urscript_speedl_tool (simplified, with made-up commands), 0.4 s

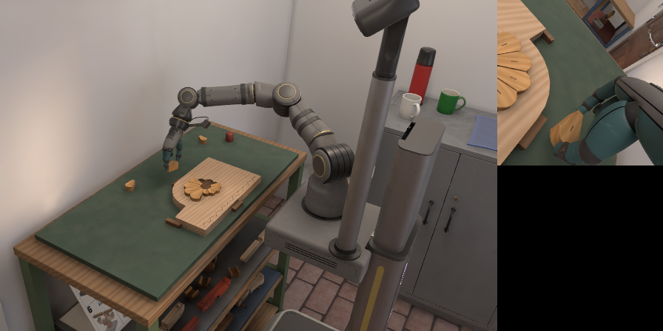R -189 853 1348, -1 100 1, -50 0 -87, 27, tips 13 13 104, 12 67 105, 5 38 54. Base. Camera 948, 4 53 85, 100 -7 0

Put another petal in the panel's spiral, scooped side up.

speedl(in_tool([0.079, -0.014, -0.001, -0.01, 0.01, -0.68]), a=5)
rq_move(220)
set_thumb([0.000, 0.000, 0.000])
set_index([0.000, 0.000, 0.000])
set_middle([0.000, 0.000, 0.000])
set_base([0.000, 0.000, 0.000])
